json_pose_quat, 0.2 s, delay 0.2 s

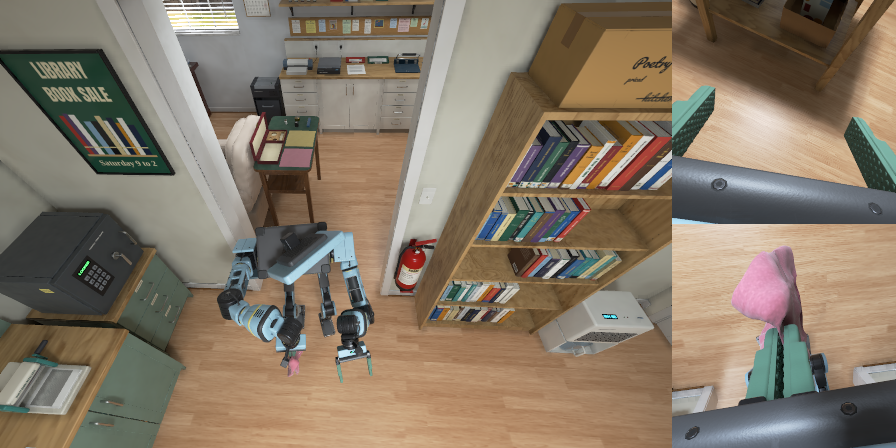R 562 -15 232, 7 -11 -99, 0 -99 11, 3. L 659 234 188, 75 8 -65, 10 -99 -1, 108. Base. Camera 907 161 1430, -64 4 -77, 9 100 -2
{"right": {"position": [0.562, -0.015, 0.232], "rotation": [0.053, 0.998, 0.000, 0.037], "gripper": 0.003}, "left": {"position": [0.659, 0.234, 0.188], "rotation": [0.024, -0.908, -0.047, -0.415], "gripper": 0.108}, "base": [0.000, 0.000, 0.000]}

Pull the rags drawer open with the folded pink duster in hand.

{"right": {"position": [0.563, -0.014, 0.231], "rotation": [0.054, 0.998, 0.001, 0.036], "gripper": 0.000}, "left": {"position": [0.661, 0.234, 0.187], "rotation": [0.024, -0.909, -0.047, -0.414]}, "base": [0.108, -0.001, 0.124]}
